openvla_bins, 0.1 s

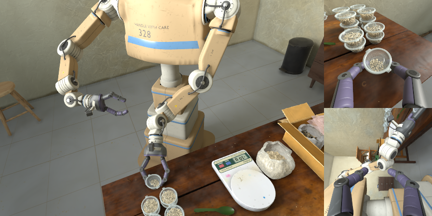R -163 -9 873, 97 12 -18, 3 75 66, 46, tips 0 -31 146, 0 31 147. L -31 286 791, -4 96 -28, -99 1 15, 38, tips 0 27 145, 0 -28 146. Camera 1458, -10 -76 -65

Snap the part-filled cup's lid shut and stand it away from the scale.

128 128 128 128 128 128 93 128 128 128 128 128 128 128 128 128 128 128 128 47 128 128 128 128 128 128
